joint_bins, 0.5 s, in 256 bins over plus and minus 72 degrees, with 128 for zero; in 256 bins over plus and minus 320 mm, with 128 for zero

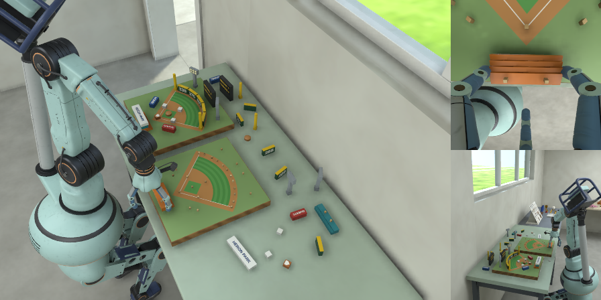R joints 69 -15 138 14 55 54, 100 -231 56, -1 1 -100, -65 -76 0, 116, tips 0 -70 147, 60 36 147, -50 29 149. Torso joints 109. Base. Camera -184 -1012 1154, 41 54 -74, 79 -61 -1

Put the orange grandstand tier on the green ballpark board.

127 129 130 128 125 128 181 128 128 128 128 128 128 128 128 128 128 128 128 128
